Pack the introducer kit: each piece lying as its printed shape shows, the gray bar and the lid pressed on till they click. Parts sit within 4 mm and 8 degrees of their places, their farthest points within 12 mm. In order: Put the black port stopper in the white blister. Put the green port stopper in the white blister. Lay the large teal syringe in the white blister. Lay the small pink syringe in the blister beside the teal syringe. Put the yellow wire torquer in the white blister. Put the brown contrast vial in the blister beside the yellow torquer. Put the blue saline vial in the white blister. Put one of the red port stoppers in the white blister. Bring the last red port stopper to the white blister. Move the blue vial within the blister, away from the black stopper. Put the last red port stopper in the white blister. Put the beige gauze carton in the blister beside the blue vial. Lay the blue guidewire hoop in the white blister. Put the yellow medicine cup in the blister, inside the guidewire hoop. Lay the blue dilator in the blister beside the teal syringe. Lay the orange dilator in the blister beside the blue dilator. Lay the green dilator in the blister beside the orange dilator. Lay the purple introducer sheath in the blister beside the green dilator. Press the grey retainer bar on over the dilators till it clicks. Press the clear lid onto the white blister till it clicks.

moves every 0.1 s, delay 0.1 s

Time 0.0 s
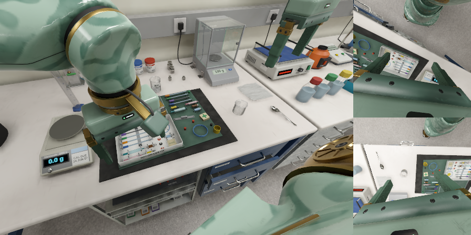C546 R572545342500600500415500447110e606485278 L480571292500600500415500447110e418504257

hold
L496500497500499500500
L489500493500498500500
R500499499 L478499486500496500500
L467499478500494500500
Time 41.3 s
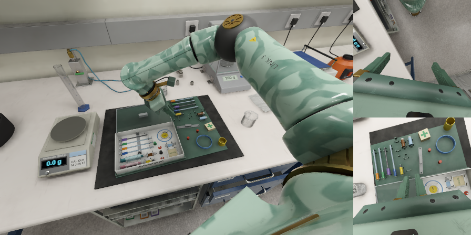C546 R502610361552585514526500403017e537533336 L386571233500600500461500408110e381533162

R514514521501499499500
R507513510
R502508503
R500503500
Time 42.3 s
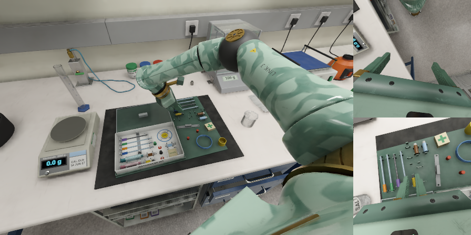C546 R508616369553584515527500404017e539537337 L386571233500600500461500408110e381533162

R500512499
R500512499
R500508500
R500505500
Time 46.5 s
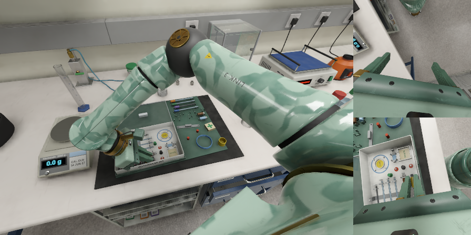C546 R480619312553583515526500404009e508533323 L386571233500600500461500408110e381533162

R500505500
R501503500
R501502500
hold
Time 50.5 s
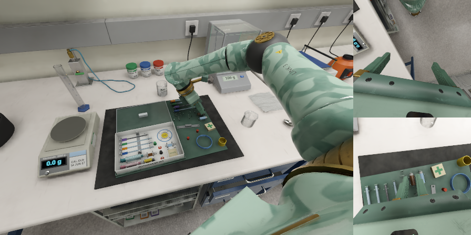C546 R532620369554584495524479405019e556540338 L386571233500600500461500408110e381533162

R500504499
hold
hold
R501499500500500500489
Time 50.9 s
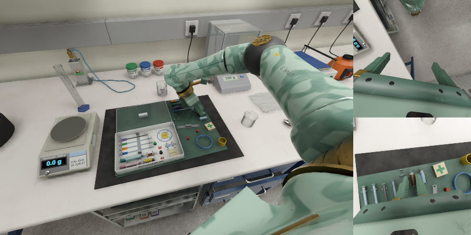C546 R532622369554584495524479405019e556541338 L386571233500600500461500408110e381533162

hold
hold
hold
R500498500500500500496
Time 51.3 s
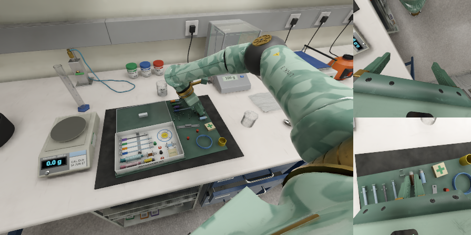C546 R532622369554584495524479405012e556541338 L386571233500600500461500408110e381533162

R499492500
R498485498
R489481488
R478481477
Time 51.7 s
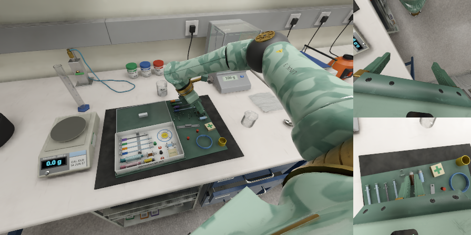C546 R530616367554584495524479405012e556537338 L386571233500600500461500408110e380533162

R468485468
R463490462500500500500
R461495460
R461497460
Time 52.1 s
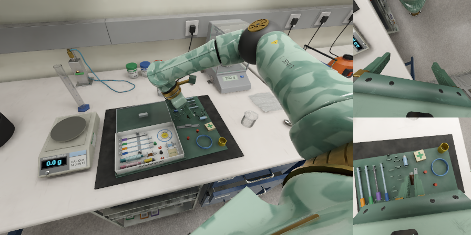C546 R514612352554584496525480405012e546532338 L386571233500600500461500408110e381533162

R461499460
R460500459
R460501459
R461501461
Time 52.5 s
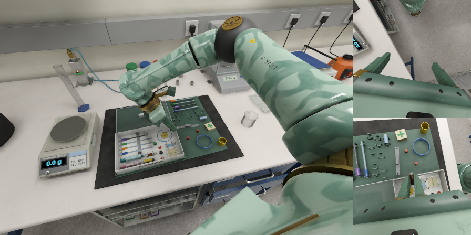C546 R499611337554584496525480405012e534531336 L386571233500600500461500408110e381533162

R463503462
R466505465499499501500
R474507473
R483508482
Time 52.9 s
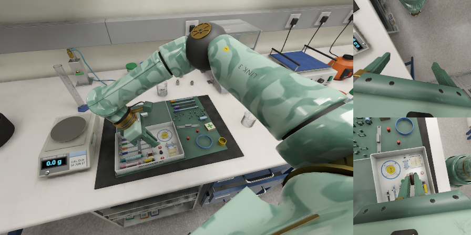C546 R482614321554584496526479406012e515533328 L386571233500600500461500408110e381533162

R493507492
R498505498
hold
R501501500
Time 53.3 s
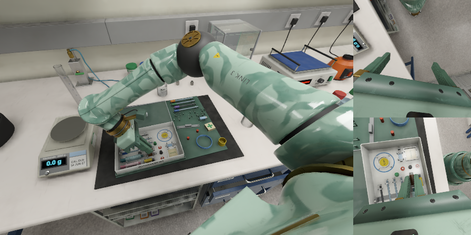C546 R479616319553585496526479406012e513535327 L386571233500600500461500408110e381533162

hold
hold
hold
R500505500
R500510500501501499500
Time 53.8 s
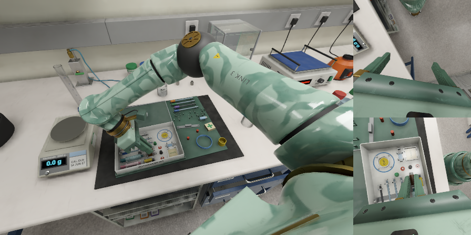C546 R480617319553585496526479406012e513536327 L386571233500600500461500408110e381533162

R501509500
R500506500500500500500
R500505500
R500503499
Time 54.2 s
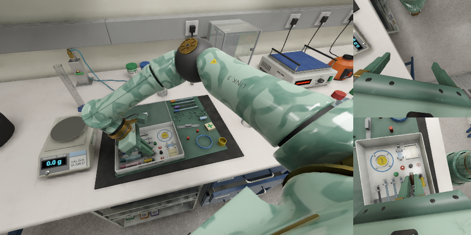C546 R480621319554584496525479405012e512539327 L386571233500600500461500408110e381533162

hold
R500500500
hold
hold
R501500500500500500510
R501500500500500500505
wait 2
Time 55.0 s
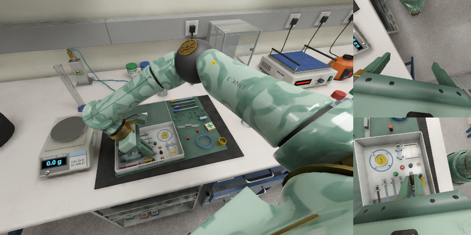C546 R480621319554584496525479405012e512539327 L386571233500600500461500408110e381533162

hold
hold
R500496500
R500488500
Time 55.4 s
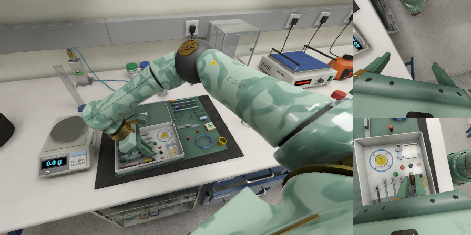C546 R480621319554584496525479405017e512539327 L386571233500600500461500408110e381533162

R506482504501500501500
R515479512502500501500
R526481521502500502505
R536487529503500502500
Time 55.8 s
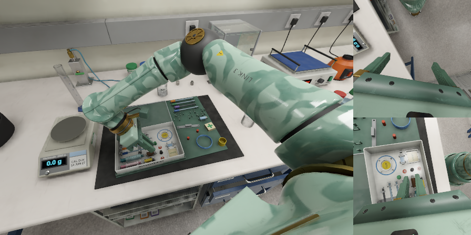C546 R483614321553585497525481405017e516533329 L386571233500600500461500408110e381533162

R541492534504500503500
R543496535504501503500
R543498535504501503500
R543499535504500503500
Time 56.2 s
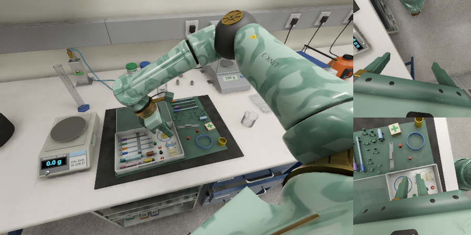C546 R502610337549587502525488404022e542528337 L386571233500600500461500408110e381533162

R542500535504500503500
R542501535504500502500
R542503535504500502500
R540505533504500503500
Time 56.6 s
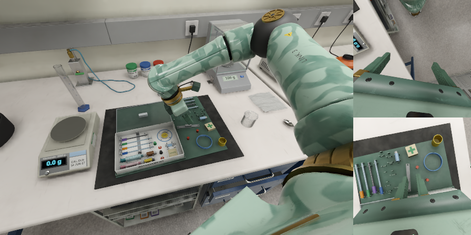C546 R521611352545589506526494404022e562530337 L386571233500600500461500408110e381533162

R533508527504500502500
R522510518503500501500
R512510510
R504507504501500500500
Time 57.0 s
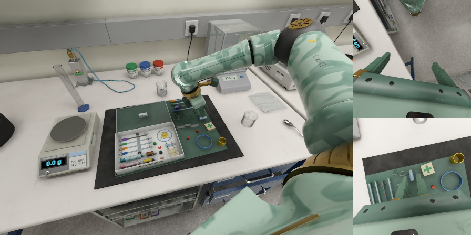C546 R533615362542590510526499403022e572534336 L386571233500600500461500408110e381533162

R500503500
hold
R500500499
hold
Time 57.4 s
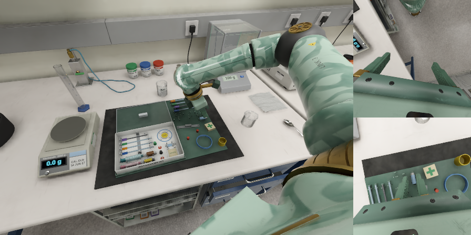C546 R534616362542590511526499403022e572534336 L386571233500600500461500408110e381533162

hold
R500506499
R500512499500500501500
R500512499
R500509500
